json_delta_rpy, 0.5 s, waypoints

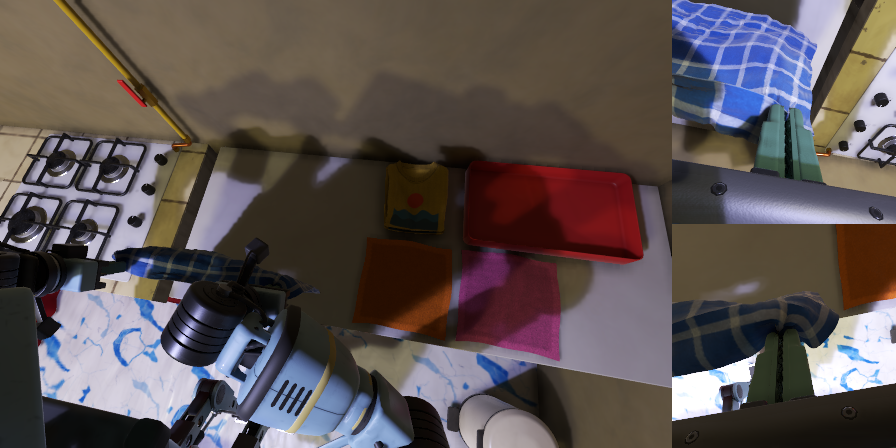R 424 -270 354, 30 0 -95, 0 -100 0, 2. L 426 51 354, 30 0 -95, 0 100 1, 3. Base. Camera 370 -456 898, 33 15 -93, 16 -98 -11

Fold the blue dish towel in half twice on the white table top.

{"right": {"position": {"x": 0.2, "y": 0.0, "z": 0.1}, "rotation": {"roll": 0.0, "pitch": -0.1, "yaw": 0.0}, "grip": 0.03}, "left": {"position": {"x": 0.2, "y": -0.1, "z": 0.0}, "grip": 0.03}, "base": {"forward": 0.1, "left": -0.1, "turn_left": 0.0}}
